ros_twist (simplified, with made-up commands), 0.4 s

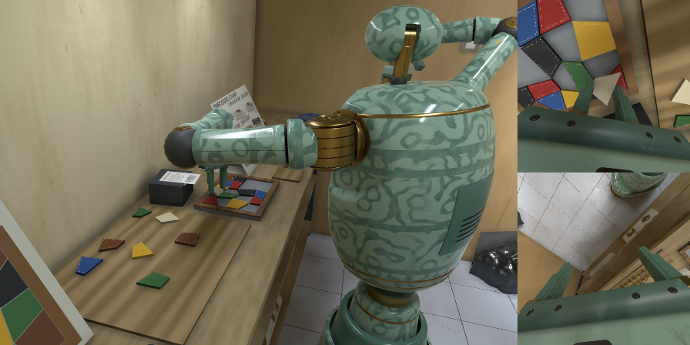R 307 -362 311, 0 0 -100, 0 100 0, 110. L 510 230 61, -1 0 -100, -2 100 0, 33. Base. Camera -384 827 585, 69 -60 -40, -64 -77 4

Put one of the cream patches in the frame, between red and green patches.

right_twist: {linear: {x: 0.000, y: 0.000, z: 0.000}, angular: {x: 0.00, y: 0.00, z: 0.00}}
right_gripper: {position: 0.110}
left_twist: {linear: {x: 0.040, y: -0.142, z: -0.031}, angular: {x: 0.00, y: -0.01, z: 1.26}}
left_gripper: {position: 0.029}
cmd_vel: {linear: {x: 0.000, y: 0.000}, angular: {z: 0.000}}
